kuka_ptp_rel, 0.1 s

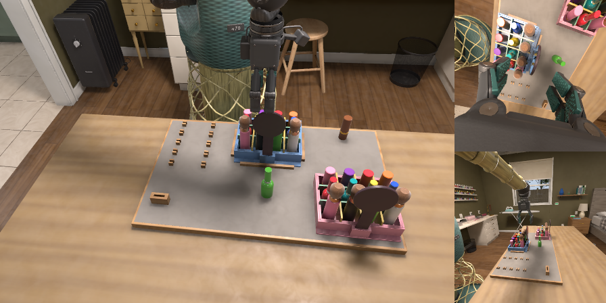R joints 133 22 55 98 -51 -73 -17, 720 -13 242, 0 0 -100, 96 -27 0, 80. Torso joints 540. Camera 1295 -151 679, -69 6 -72, 13 99 -5

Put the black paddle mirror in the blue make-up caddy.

PTP_REL {A1 1.54, A2 2.45, A3 -0.45, A4 2.44, A5 -0.17, A6 -0.44, A7 -0.12}
